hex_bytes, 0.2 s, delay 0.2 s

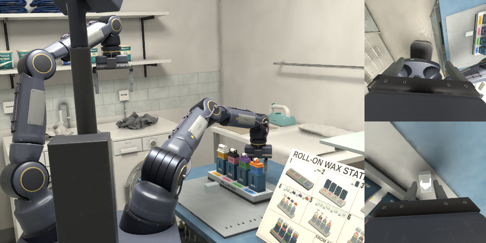R 299 569 1643, 0 100 0, 98 0 -21, 43. L -251 165 1451, 0 100 0, 99 0 11, 110. Base. Camera 622, -1 20 98, 100 4 0

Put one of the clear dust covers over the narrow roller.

801805831800800800BF9800800800800800800000800800800
